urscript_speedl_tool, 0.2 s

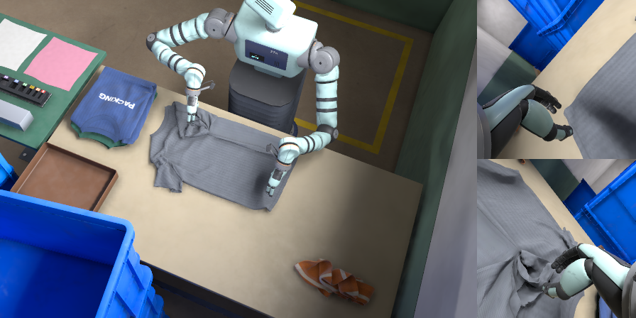R -112 1789 1160, 0 100 0, -21 0 -98, 29, tips 13 19 104, 17 61 105, 4 61 105. L 219 1768 819, 0 100 1, 38 -1 93, 36, tips 13 -15 105, 18 -63 106, 3 -63 105. Base. Camera 2671, 4 88 47, 100 -5 0

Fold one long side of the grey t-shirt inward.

speedl(in_tool([0.010, -0.012, 0.103, -0.05, -0.03, 0.00]), a=5) # right
rq_move(168) # right
set_thumb([0.000, 0.002, -0.002]) # right
set_index([0.005, 0.002, 0.000]) # right
set_middle([0.000, -0.007, -0.006]) # right
speedl(in_tool([0.000, 0.000, 0.000, 0.00, 0.00, 0.00]), a=5) # left
rq_move(143) # left
set_thumb([0.000, 0.000, 0.000]) # left
set_index([0.000, 0.000, 0.000]) # left
set_middle([0.000, 0.000, 0.000]) # left
set_base([0.000, 0.000, 0.00])
